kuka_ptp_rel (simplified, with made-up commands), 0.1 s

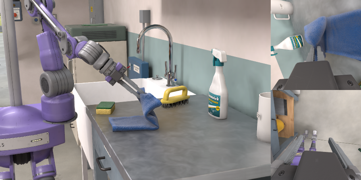R joints -11 -2 79 -2 82 12, 392 -98 1108, 0 0 -100, 0 -100 0, 80. L joints 21 -20 114 -41 57 -21, 279 441 998, 22 71 -67, -17 -65 -74, 7. Torso joints 287. Camera 1512 -8 1324, -92 32 -23, 34 94 -2

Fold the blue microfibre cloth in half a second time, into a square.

R: PTP_REL {A1 0.05, A2 -0.01, A3 0.01, A4 0.02, A5 0.00, A6 -0.05}
L: PTP_REL {A1 -4.81, A2 1.11, A3 4.85, A4 -5.34, A5 3.14, A6 4.28}
L: GRIP(4.2)
